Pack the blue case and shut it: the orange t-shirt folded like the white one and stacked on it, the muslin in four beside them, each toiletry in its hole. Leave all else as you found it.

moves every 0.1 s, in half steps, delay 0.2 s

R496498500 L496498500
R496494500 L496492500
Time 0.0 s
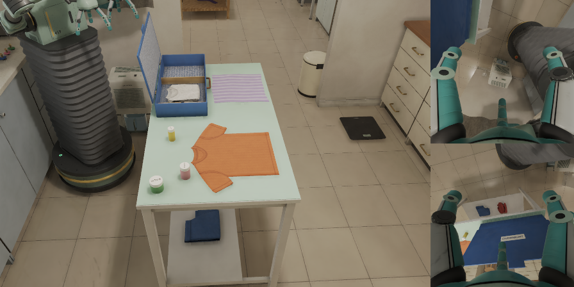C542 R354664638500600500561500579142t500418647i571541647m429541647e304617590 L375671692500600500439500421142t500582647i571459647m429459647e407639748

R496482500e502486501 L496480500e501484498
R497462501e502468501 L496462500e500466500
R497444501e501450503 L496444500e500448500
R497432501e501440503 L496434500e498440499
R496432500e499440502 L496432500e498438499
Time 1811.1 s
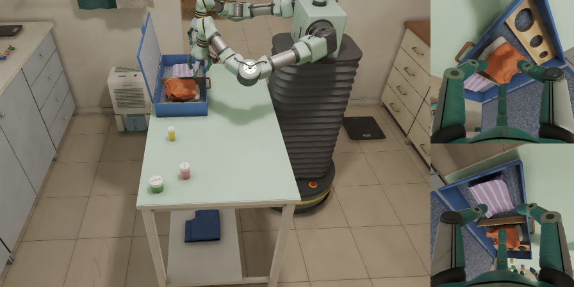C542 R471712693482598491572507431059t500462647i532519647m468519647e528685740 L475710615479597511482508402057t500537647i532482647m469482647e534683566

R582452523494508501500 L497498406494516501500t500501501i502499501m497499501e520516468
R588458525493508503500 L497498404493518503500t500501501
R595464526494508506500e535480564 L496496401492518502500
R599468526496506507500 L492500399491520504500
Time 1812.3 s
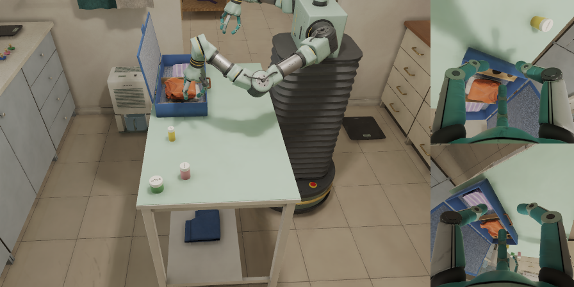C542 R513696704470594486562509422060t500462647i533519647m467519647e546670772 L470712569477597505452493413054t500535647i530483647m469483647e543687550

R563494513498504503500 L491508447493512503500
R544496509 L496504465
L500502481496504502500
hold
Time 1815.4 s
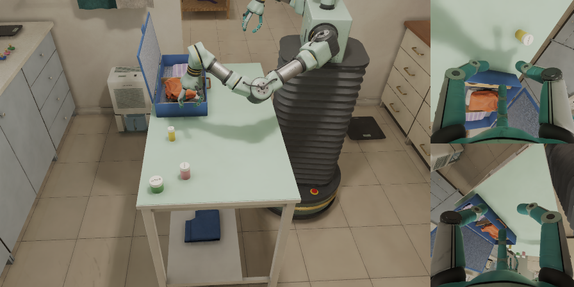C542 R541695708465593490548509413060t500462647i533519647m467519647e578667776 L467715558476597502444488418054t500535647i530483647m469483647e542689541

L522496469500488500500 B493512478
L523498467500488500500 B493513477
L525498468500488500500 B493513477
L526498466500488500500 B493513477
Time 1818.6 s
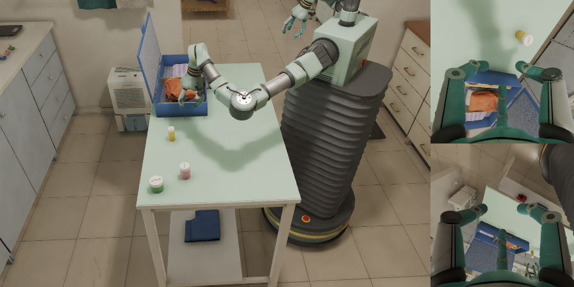C542 R598695696465593511494509401060t500462647i533519647m467519647e665667734 L467715558475597502444487418054t500535647i530483647m469483647e523681505

L519496474500490500500 B495510483
L518496476500492500500 B495509484
L518496476500492500500 B495508484
L517498477500492500500 B495508485
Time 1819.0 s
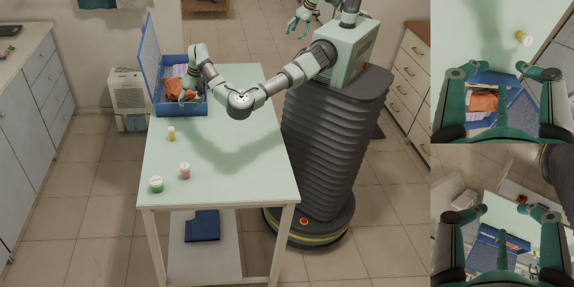C542 R602695693466593512489509401060t500462647i533519647m467519647e671667728 L467715557475597502444487418054t500535647i530483647m469483647e521678501

L517496480500492500500 B496508486
L514498481 B496507487
L513498482500494500500 B496506488
L512496484500494500500 B497506490
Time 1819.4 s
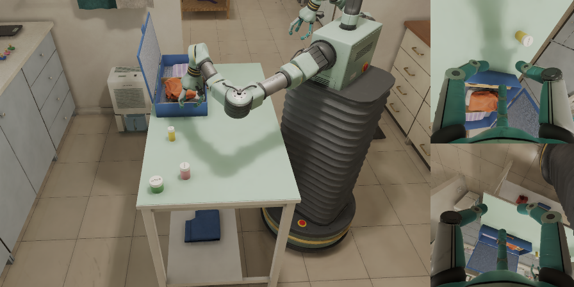C542 R606695691467593514484509402060t500462647i533519647m467519647e677667722 L467715557475597502444487418054t500535647i530483647m469483647e519674498

L512496484500494500500 B497505491
L511498486 B497505491
L510498487500496500500 B498504492
L509496489 B498504494
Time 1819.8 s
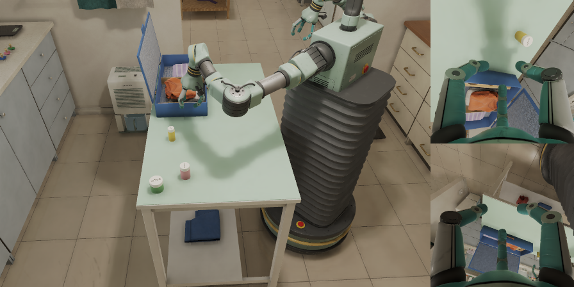C542 R609695689467593515481509402060t500462647i533519647m467519647e680667718 L467715557475597502444487418054t500535647i530483647m469483647e517671496

L507498493500496500500 B498503495
L507496493 B499502496
B499501497
L507496497
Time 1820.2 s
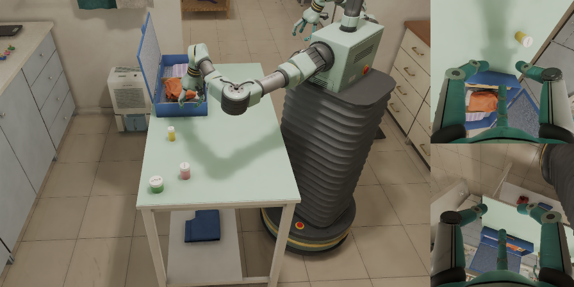C542 R610695687467593516479509403060t500462647i533519647m467519647e682667715 L467715557475597502444487418054t500535647i530483647m469483647e516668495

hold
hold
hold
hold
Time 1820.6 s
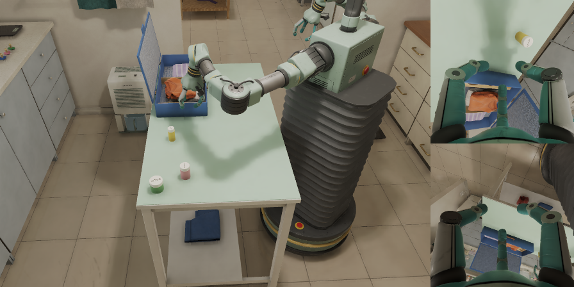C542 R611695687467593516479509403060t500462647i533519647m467519647e683667715 L467715557476597502445487418054t500535647i530483647m469483647e516667495

L499498497503494499500
L497498493503486499500
L494498491504480498500
L492498490504476498500
L490498489507472497500
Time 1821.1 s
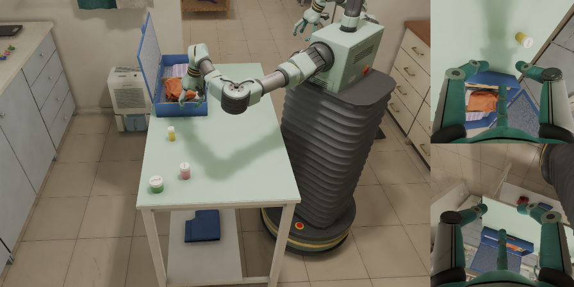C542 R611695687467593516479509403060t500462647i533519647m467519647e683667715 L467715556476597502447488416054t500535647i530483647m469483647e516667495

L489498488507470497500
L487500487507466497500
L487500487507466497500
L487502487508462498500
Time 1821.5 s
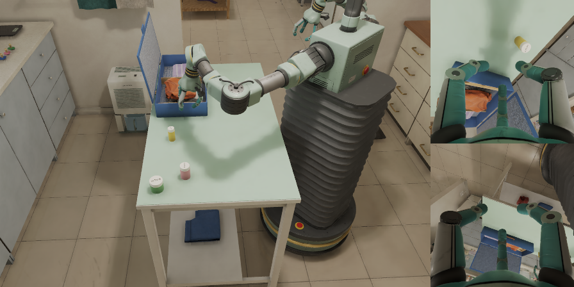C542 R611695687467593516479509403060t500462647i533519647m467519647e683667715 L465715555477597501460492409054t500535647i530483647m469483647e516667495

L487504487509462496500
L486504484509458496500
L486506484509458496500
L485506483509456496500
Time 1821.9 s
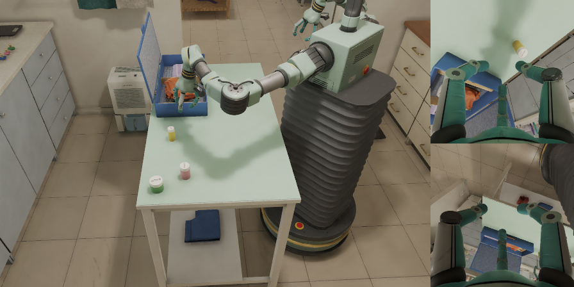C542 R611695687467593516479509403060t500462647i533519647m467519647e683667715 L462716553479598501479497402054t500535647i530483647m469483647e516668495

L485506483509456496500
L485506483509454496500
L486506484509454496500
L486508484509452496500
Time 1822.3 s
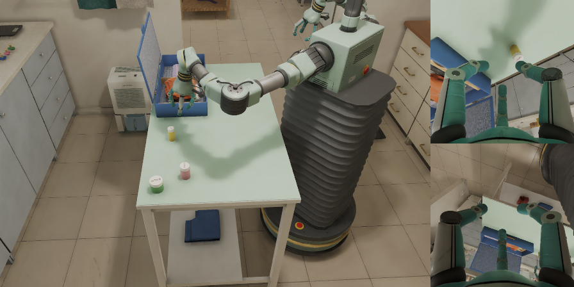C542 R611695687467593516479509403060t500462647i533519647m467519647e683667715 L460717550481598501503502400054t500535647i530483647m469483647e515668496

L486508484509452496500
L486510484509452496500
L486512484508454495500
L488514485507454497500
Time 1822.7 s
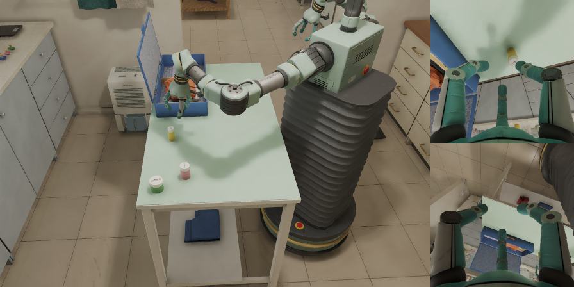C542 R611695687467593516479509403060t500462647i533519647m467519647e683667715 L457719548483599502530507405054t500535647i530483647m469483647e515669496

L488516485507456497500
L490516486507456497500
L491516485507458497500
L492516486507460497500
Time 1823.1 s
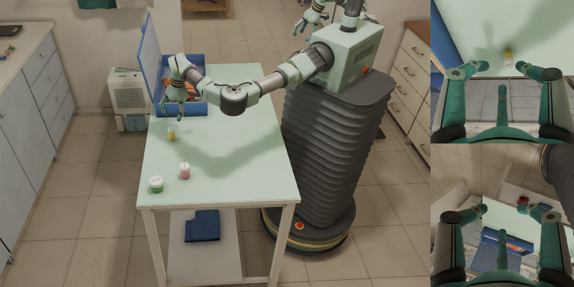C542 R611695687467593516479509403060t500462647i533519647m467519647e683667715 L454722546485599502553510416054t500535647i530483647m469483647e515670497

L491516488506462499500
L493518489504464498500
L493516489504466498500
L495516490504468498500
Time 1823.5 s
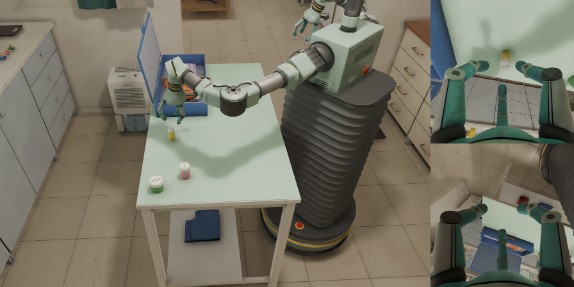C542 R611695687467593516479509403060t500462647i533519647m467519647e683667715 L452725543486599502572511431054t500535647i530483647m469483647e515671497

L495514490506472499500
L495512492504474498500
L498510492504478498500
L500506496503484499500
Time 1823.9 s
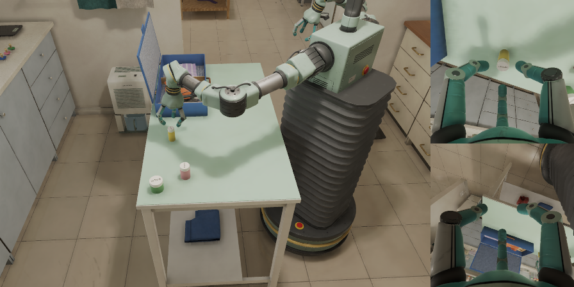C542 R611695687467593516479509403060t500462647i533519647m467519647e683667715 L451728542487599502583512446054t500535647i530483647m469483647e514672498

hold
hold
L503496499
hold
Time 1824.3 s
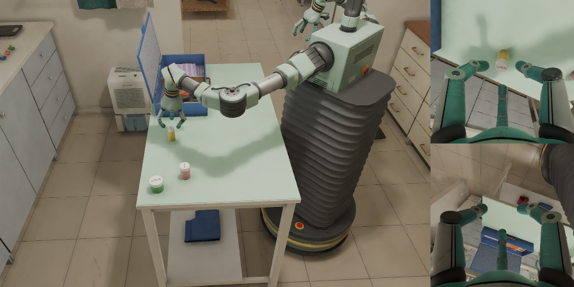C542 R611695687467593516479509403060t500462647i533519647m467519647e683667715 L450730541488599503588512455054t500535647i530483647m469483647e514673498

hold
hold
hold
L503496502
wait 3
L502506501t500495500i496502500m504502500
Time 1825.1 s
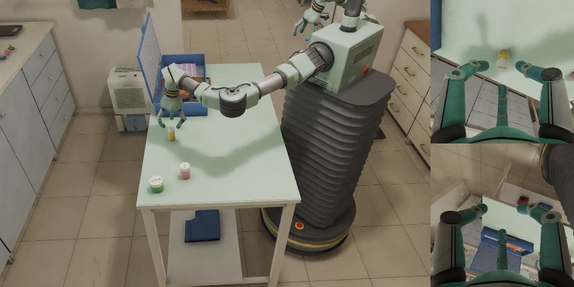C542 R611695687467593516479509403060t500462647i533519647m467519647e683667715 L450730541488599503589512455054t500535647i530483647m469483647e514673498

L501514503t500497499i496502499m504502499
L501522503t500493498i492505498m508504498
L500526504t500499500i498501500m501500500
L501526503t500496499i496502499m504502499
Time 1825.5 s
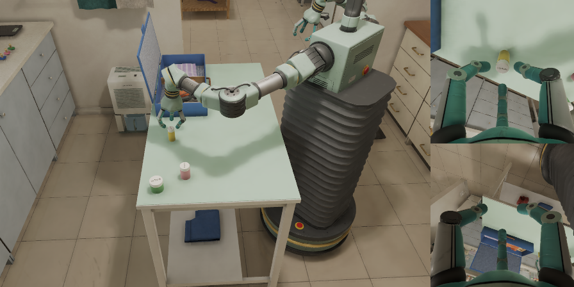C542 R611695687467593516479509403060t500462647i533519647m467519647e683667715 L450731541488599503589512455047t500532646i527484646m472484646e514673498

L501526503t500500501i499500500m501500500
L503524499t500501501i502499501m499499501
L503522499
L503518499m498499501
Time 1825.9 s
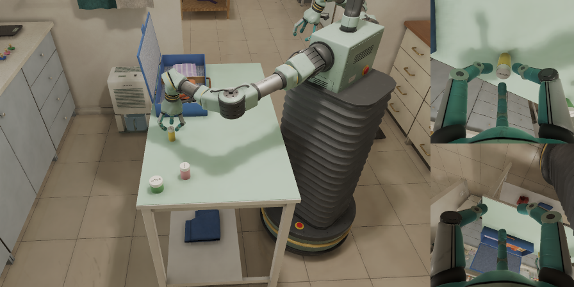C542 R611695687467593516479509403060t500462647i533519647m467519647e683667715 L449736542488599503588512455040t500529646i524486645m476486645e514676499

L503514499
hold
hold
hold
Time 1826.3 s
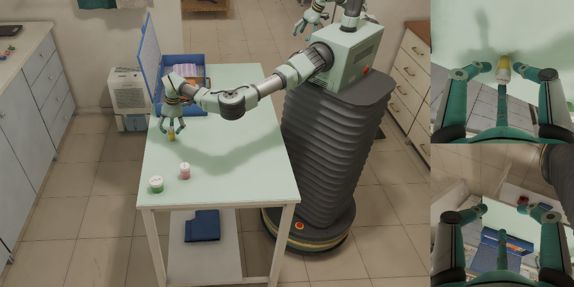C542 R611695687467593516479509403060t500462647i533519647m467519647e683667715 L449740542488599503589512455044t500530647i526485647m474485647e514677499

hold
Lt500495500i496502500m503502500
Li495502500m504503500
Lt500495500i495503500m504503500
Lt500495500i495503500m504503500
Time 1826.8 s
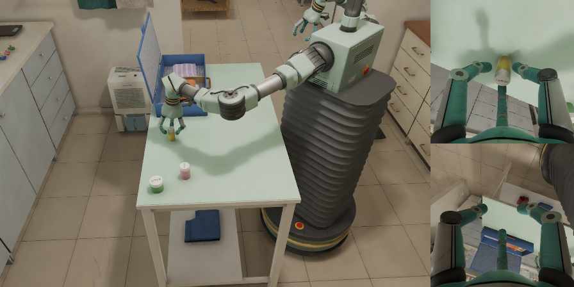C542 R611695687467593516479509403060t500462647i533519647m467519647e683667715 L449740542488599503589512455041t500528647i525486647m475485647e514677499

Lt500495500i495503500m504502500
Lt500495500i495503500m505502500
Li495503500m505502500
Lt500499499i499501499m501501499
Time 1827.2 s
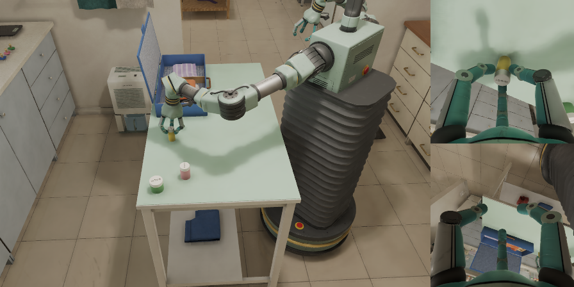C542 R611695687467593516479509403060t500462647i533519647m467519647e683667715 L449740542488599503589512455029t500522647i519489647m480488647e514677499

Lt500495498i495503497m505504497
Lt500492496i491505495m509506495
Lt500491496i490505495m510506495
Lt500493498i493504497m508505497
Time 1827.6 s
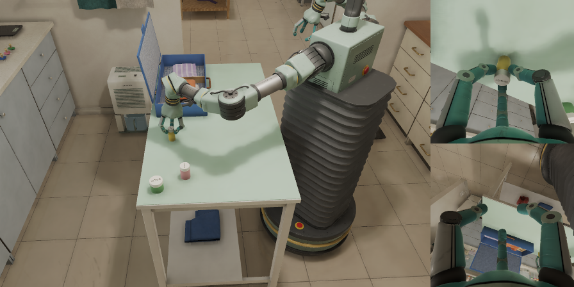C542 R611695687467593516479509403060t500462647i533519647m467519647e683667715 L449740542488599503589512455026t500521647i517490646m480489647e514677499

Lt500494498
hold
hold
hold
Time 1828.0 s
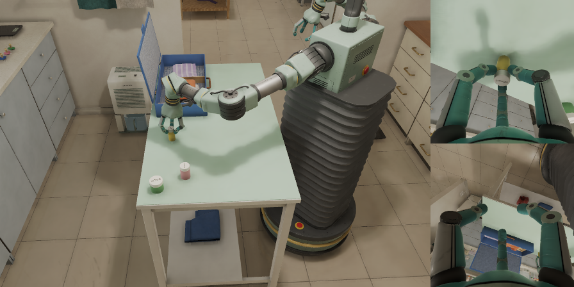C542 R611695687467593516479509403060t500462647i533519647m467519647e683667715 L449740542488599503589512455025t500520647i517490646m481489647e514677499

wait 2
L504492500
L504488500
L502482501
L502480501
L503478499
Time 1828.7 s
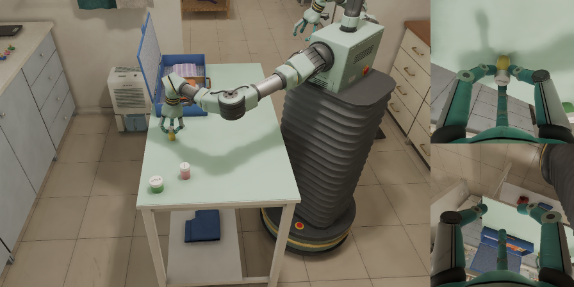C542 R611695687468593516479509403060t500462647i533519647m467519647e683667715 L449740542488599503589512455025t500520647i517490646m481489647e514677499

L504478500
L503474499
L503474502
L503472502
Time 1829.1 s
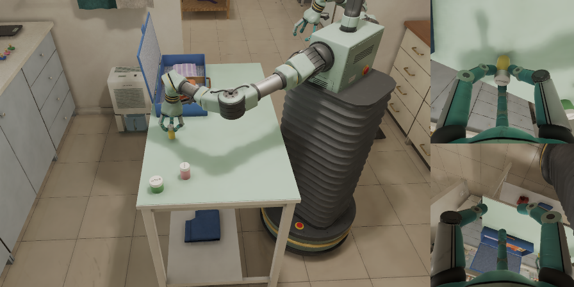C542 R611695687467593516479509403060t500462647i533519647m467519647e683667715 L449737542488599503589512455025t500520647i517490646m481489647e514676499

L503472502
L503470502
L501470506
L501468510
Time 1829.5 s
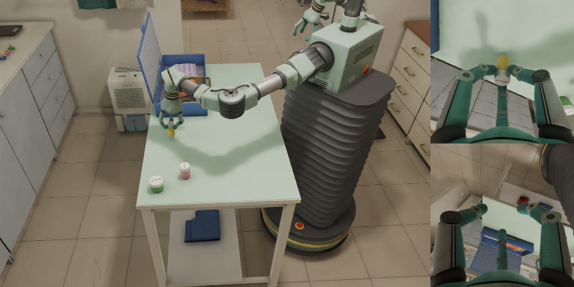C542 R611695687467593516479509403060t500462647i533519647m467519647e683667715 L449733542488599503589512455025t500520647i517490646m481489647e513675499

L498466518
L499462525
L496460533
L495460539
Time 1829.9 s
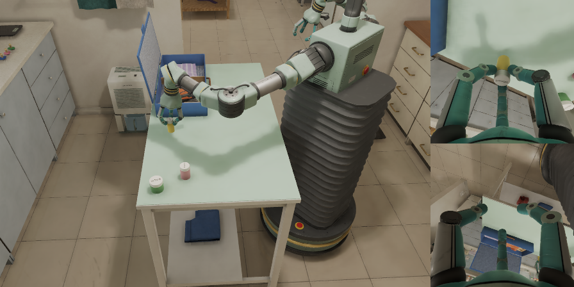C542 R611695687467593516479509403060t500462647i533519647m467519647e683667715 L449729544488599503589512455025t500520647i517490646m481489647e513675500

L493460545
L493462550
L493466552
L492472554
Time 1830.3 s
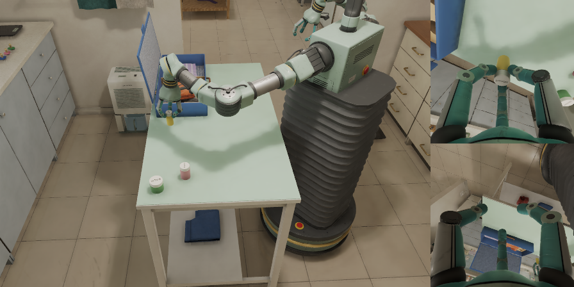C542 R611695687468593516479509403060t500462647i533519647m467519647e683667715 L448723550488599503589512455025t500520647i517490646m481489647e510677506

L492476554
L491480556
L491484560
L488488565
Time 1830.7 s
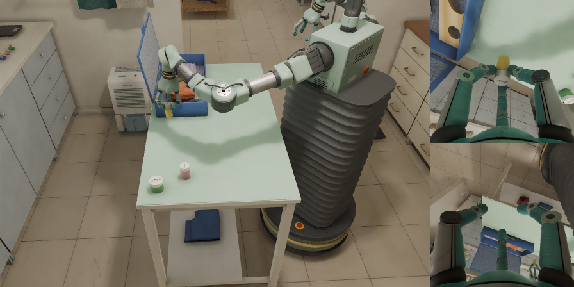C542 R611695687468593516479509403060t500462647i533519647m467519647e683667715 L446718558488599503589512455025t500520647i517490646m481489647e506679514

L487490570
L487490574
L487490574
L488490573
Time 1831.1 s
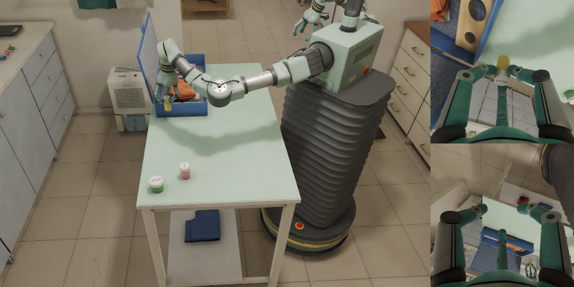C542 R611695687468593516479509403060t500462647i533519647m467519647e683667715 L444717569488599503589512455025t500520647i517490646m481489647e502680524

L488490568
L490492562m509505496
L492494554
L493496545
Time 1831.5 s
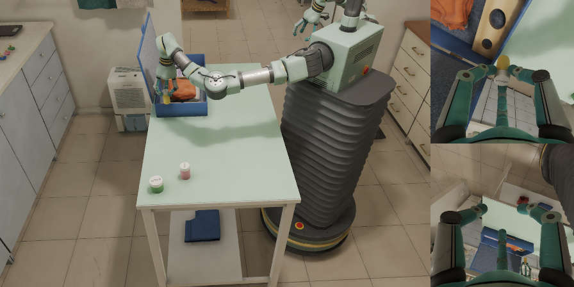C542 R611695687468593516479509403060t500462647i533519647m467519647e683667715 L441716581488599503589512455025t500520647i517490646m481489647e500679536

L496500537
L495504530
L497510527
L498512522
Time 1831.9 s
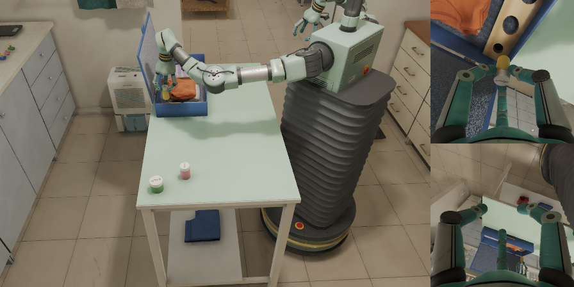C542 R611695687467593516479509403060t500462647i533519647m467519647e683667715 L439716589488599503589512455025t500520647i517490646m481489647e499679545

L497514520
L499514513
L501516510
L504514505
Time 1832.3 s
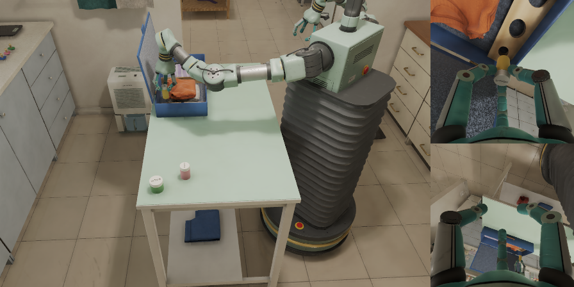C542 R611695687467593516479509403060t500462647i533519647m467519647e683667715 L438718593488599503589512455025t500520647i517490646m481489647e499679549

L503514502
L503514502
L503514502
L504514500
